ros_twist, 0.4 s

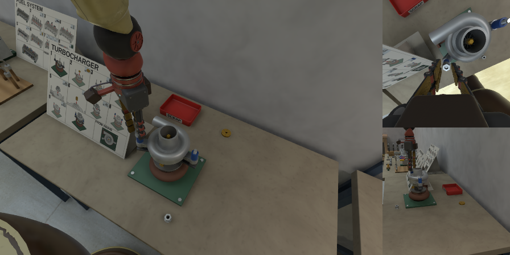R 460 -175 214, 0 0 -100, -78 -63 0, 28. Base. Camera 115 -308 672, 63 -4 -78, 5 -99 9

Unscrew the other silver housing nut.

twist: {linear: {x: 0.001, y: 0.000, z: -0.002}, angular: {x: 0.01, y: -0.01, z: -1.97}}
gripper: {position: 0.028}
cmd_vel: {linear: {x: 0.000, y: 0.000}, angular: {z: 0.000}}
